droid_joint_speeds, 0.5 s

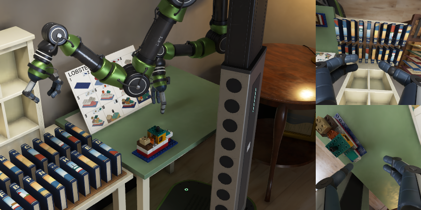R joints -56 -10 110 38 -89 107, 212 95 895, 0 0 -100, 68 -74 1, 69, tips 0 -44 145, 12 42 146, -12 42 147. L joints 43 21 115 -18 -98 -160, 425 585 1128, 0 0 -100, 33 95 0, 42, tips 0 30 130, 12 -29 130, -12 -29 130. Torso joints 731. Base. Camera -534 1718 1967, 36 -78 -51, -91 -42 1

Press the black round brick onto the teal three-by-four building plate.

[0.68, -0.38, 0.35, -0.07, 0.21, 0.26, 0.45, 0.000, 0.000, 0.000, 0.000, 0.000, 0.000, 0.000, 0.000, 0.000, 0.00, 0.00, 0.00, 0.00, 0.00, 0.00, 0.67, 0.000, 0.000, 0.000, 0.000, 0.000, 0.000, 0.000, 0.000, 0.000, 0.000, 0.000, 0.000, 0.000]
